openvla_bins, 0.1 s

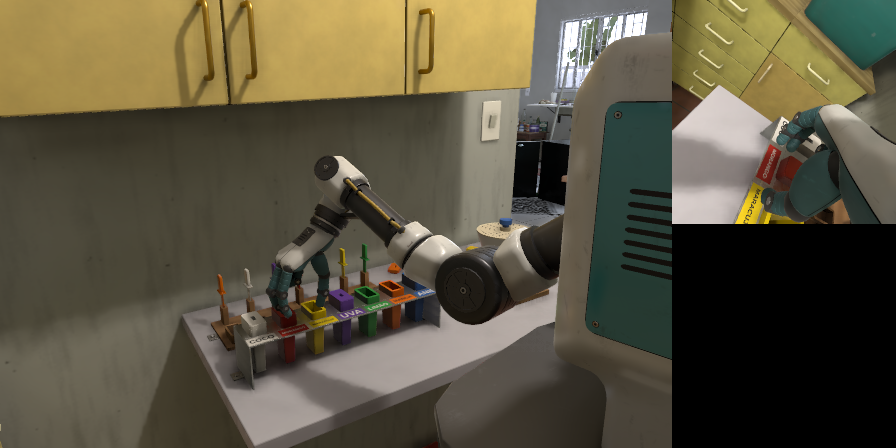R -59 143 873, 2 97 26, -87 14 -47, 51, tips 15 13 124, 24 80 125, 7 79 125, -10 40 66, -22 38 59. Base. Camera 517, -3 -96 -28

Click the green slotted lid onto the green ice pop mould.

128 128 128 128 128 128 136 128 128 128 128 128 128 128 128 128 128 128 128 128 128 128 125 120 131
